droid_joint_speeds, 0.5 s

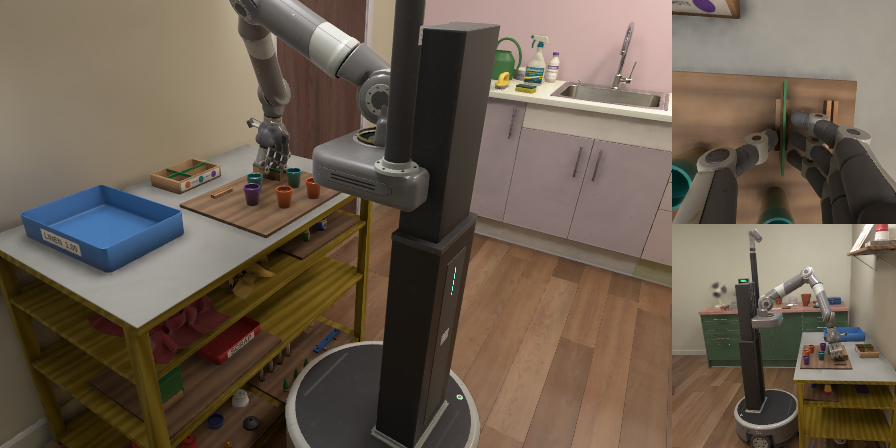R joints -17 56 -43 109 65 36 4, 606 -185 843, 21 -11 -97, 2 -99 12, 14, tips 0 -20 176, 30 17 178, 0 17 178, -30 16 179. Torso joints 815. Base. Camera -483 980 1433, 51 -73 -45, -82 -58 2

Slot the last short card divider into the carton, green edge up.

[0.01, 0.01, 0.00, -0.01, 0.00, 0.00, 0.00, 1.00, 0.000, 0.014, 0.000, 0.000, -0.017, 0.000, 0.000, -0.015, 0.000, 0.000, -0.014, 0.000, 0.000, 0.000, 0.000, 0.000]
